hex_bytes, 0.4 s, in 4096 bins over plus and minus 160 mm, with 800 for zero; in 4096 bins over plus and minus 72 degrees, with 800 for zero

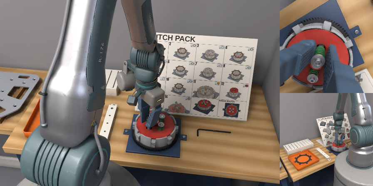R 20 659 655, 0 100 -1, -60 0 80, 18. Camera 754, 0 64 77, 100 0 0

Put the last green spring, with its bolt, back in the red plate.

7FB7FC863800800800D57
